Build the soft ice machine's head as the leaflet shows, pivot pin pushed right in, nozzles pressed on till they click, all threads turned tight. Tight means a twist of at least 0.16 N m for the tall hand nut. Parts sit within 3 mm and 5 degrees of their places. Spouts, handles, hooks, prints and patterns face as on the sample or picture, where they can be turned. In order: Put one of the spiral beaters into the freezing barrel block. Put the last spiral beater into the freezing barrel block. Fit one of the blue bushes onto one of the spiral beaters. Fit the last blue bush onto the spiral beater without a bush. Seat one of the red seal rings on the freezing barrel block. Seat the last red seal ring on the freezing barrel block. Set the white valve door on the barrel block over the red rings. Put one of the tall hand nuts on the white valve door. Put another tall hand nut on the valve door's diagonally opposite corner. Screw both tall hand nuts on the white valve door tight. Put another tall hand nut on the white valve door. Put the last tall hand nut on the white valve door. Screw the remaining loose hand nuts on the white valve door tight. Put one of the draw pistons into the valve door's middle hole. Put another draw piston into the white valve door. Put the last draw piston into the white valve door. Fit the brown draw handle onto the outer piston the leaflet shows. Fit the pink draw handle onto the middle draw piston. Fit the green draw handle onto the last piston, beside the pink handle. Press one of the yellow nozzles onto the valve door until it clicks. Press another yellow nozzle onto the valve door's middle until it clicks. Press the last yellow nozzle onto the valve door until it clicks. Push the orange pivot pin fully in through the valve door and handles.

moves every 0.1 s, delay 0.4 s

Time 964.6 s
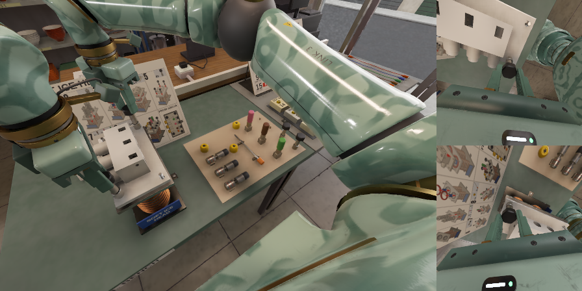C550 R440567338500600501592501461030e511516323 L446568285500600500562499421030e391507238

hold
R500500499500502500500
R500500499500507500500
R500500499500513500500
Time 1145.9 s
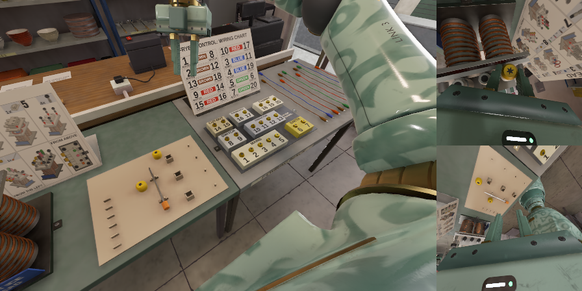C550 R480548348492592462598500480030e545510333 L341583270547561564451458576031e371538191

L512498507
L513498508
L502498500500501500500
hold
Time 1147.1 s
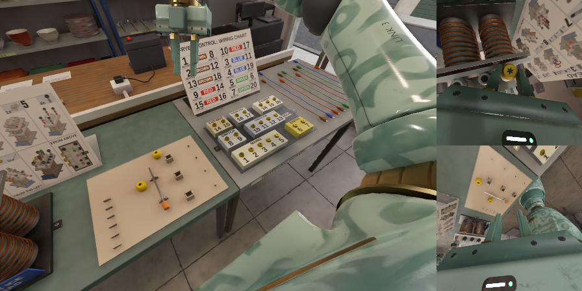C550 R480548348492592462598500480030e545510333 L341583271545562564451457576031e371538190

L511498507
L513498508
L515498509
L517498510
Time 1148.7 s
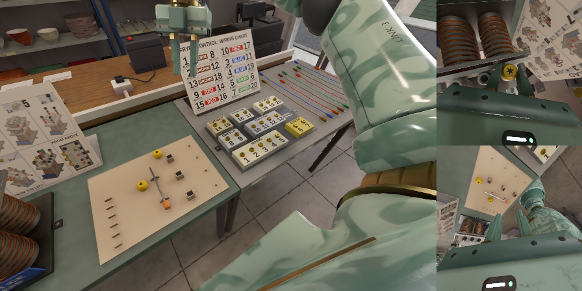C550 R480548348492592462598500480030e545510333 L342583271547561564452457576031e372538190

L501498502
L500498501
L499498500
hold
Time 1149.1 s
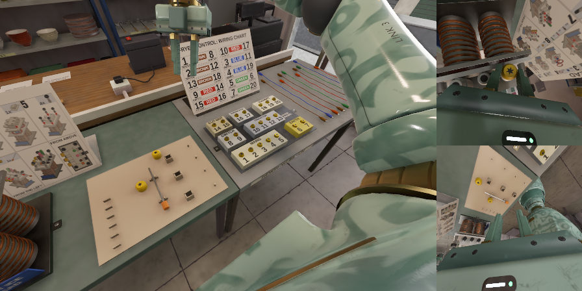C550 R480547348492592462598500480030e545510333 L342583271547561564452457577031e372538191

hold
L500500500500500500500
hold
hold
hold
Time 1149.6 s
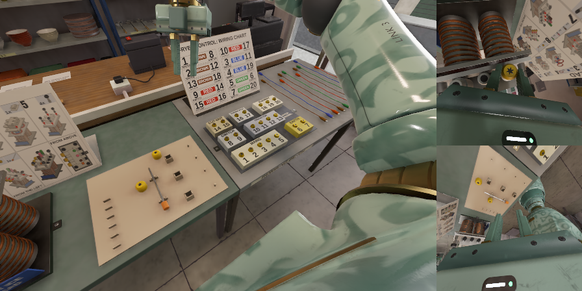C550 R480548348492592462598500480030e545510333 L342583271548561563452457577031e371539191

L500500499500500500510
L500500499500500500509
hold
L500499500
L495499497
L482499488501500500500
L477490485500500500500
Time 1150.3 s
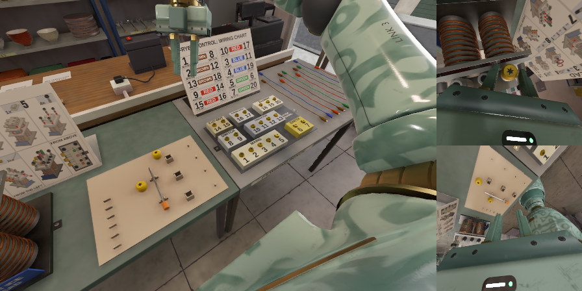C550 R480548348492592462598500480030e545510333 L342583271548561563452457577040e371539191

L486470490496498503500
L496453496494497505508
L500447497493497505500
L500447498492497505500
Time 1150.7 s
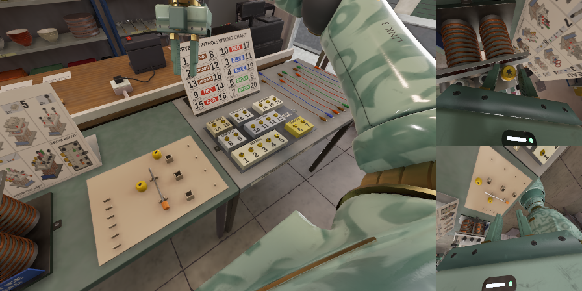C550 R480548348492592462598500480030e545510333 L338583269548561564452457577040e371539194

L500448498492497505500
L503449499492497505500
L511451503492497506500
L522458508491497507500
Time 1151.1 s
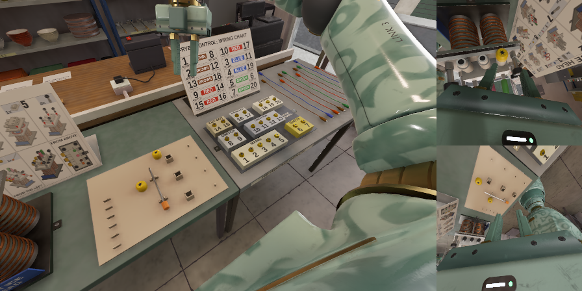C550 R480548348492592462598500480030e545510333 L334565266542568560452460578048e371530193

L534471513490496506500
L542484517491496506500
L545494519492497506500
L547499520493497505500e503490500
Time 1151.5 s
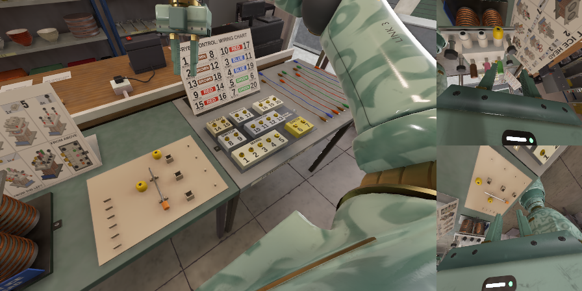C550 R480548348492592462598500480030e545510333 L336543266533578553451466580048e373518194

L548501520493497504500e503489507
L549500520492497504500
L547500519492497505500
L547500519493497505500
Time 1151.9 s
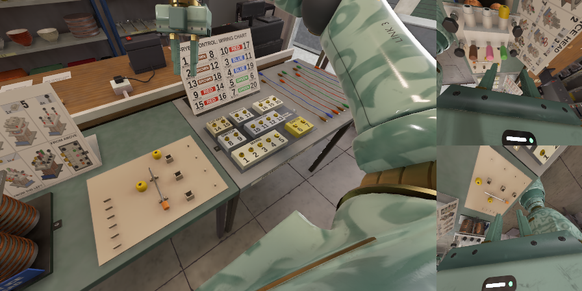C550 R480548348492592462598500480030e545510333 L355534275520588542449473582048e375511192

L548500520493497504500
L547502520493497504500
L546506520492497505500
L545513519492497505500
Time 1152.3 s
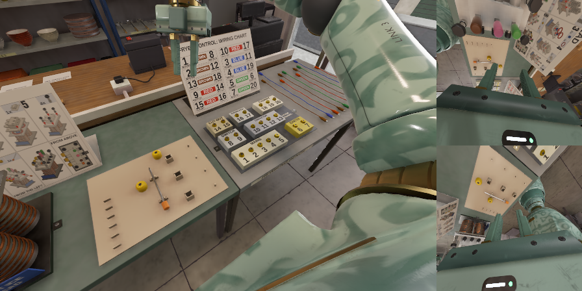C550 R480548348492592462598500480030e545510333 L374535283513593534447478582048e376507197

L541523516492497505500
L534532514492497506500
L527541511492497506500
L522545509493497505500
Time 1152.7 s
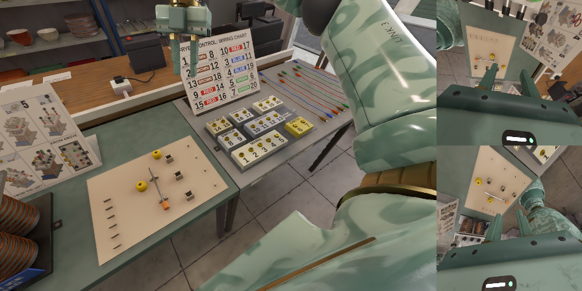C550 R480548348492592462598500480030e545510333 L395536292504597523445483582048e381501211

L519547508493497504500
L518548507493497504500
L518548507493497505500
L519547507493497505500
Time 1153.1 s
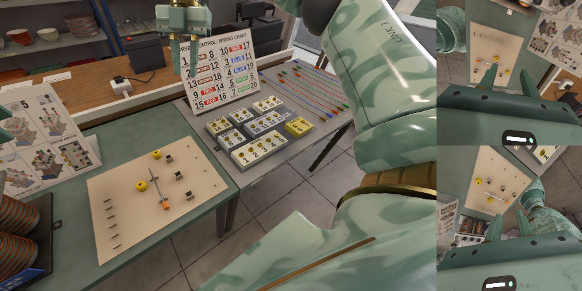C550 R479548348492592462598500480030e545510333 L410550299494599510442488581048e387501226

L519547507493497505500
L518548507493497505500
L518548507493497505500
L519547507494497505500
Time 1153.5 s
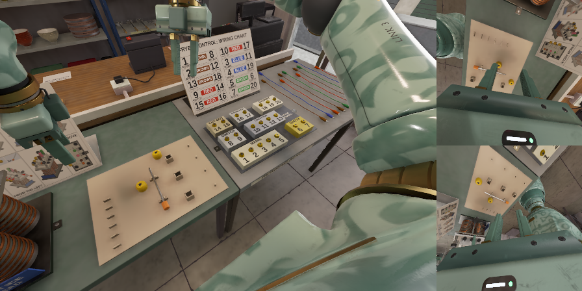C550 R480548348492592462598500480030e545510333 L419572302486599499439493579048e392509240

L519547507494497505500
L517543507494497505500
L513531505496498503500
L508520502497499502500
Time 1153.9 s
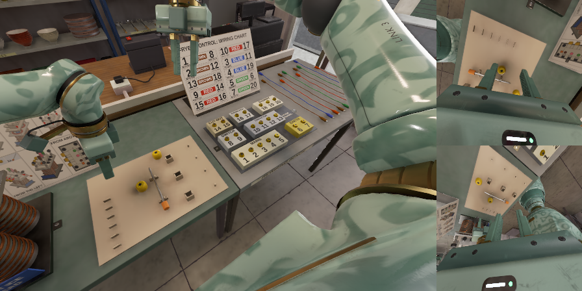C550 R480548348492592462598500480030e545510333 L427593306479597486436497577048e402520254

L503508501
L501501500
hold
hold
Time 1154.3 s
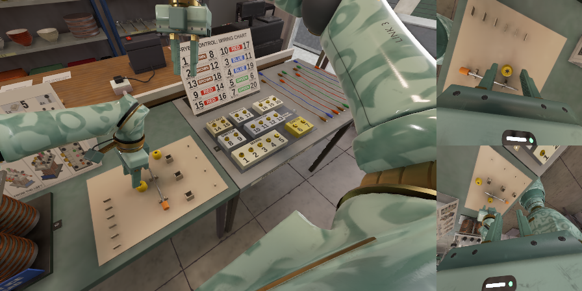C550 R480548348492592462598500480030e545510333 L434613308473593476433500574048e416534264

L500509501500500500500
L500519503499500501500
L500522502
L499521501500500500500
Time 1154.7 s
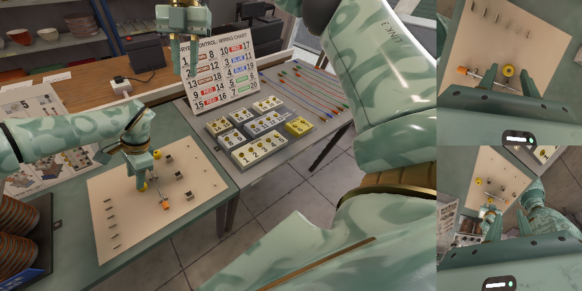C550 R480548348492592462598500480030e545510333 L435614309472593475433500574048e417534264

L499517500
L500511499
L501505500
hold
